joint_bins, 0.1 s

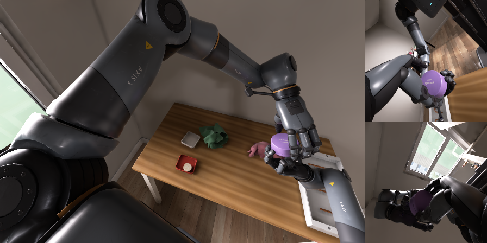R joints 24 25 -11 66 154 -107 110, 509 -116 324, 0 36 93, -54 78 -31, 63, tips 20 10 124, 27 89 125, 6 89 124, -14 42 56. L joints 115 32 -126 76 11 67 39, 505 -108 361, 6 -38 -92, 86 50 -15, 92, tips 17 8 122, 29 -101 125, 6 -100 125, -17 -95 121. Torso joints 765. Camera 119 41 720, 59 35 -73, 52 -86 0

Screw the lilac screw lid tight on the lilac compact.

128 128 128 128 128 128 128 127 128 128 128 128 128 128 128 128 128 128 128 128 128 128 128 128 128 128 128 245 128 127 129 128 129 128 128 128 128 128 128 128 128
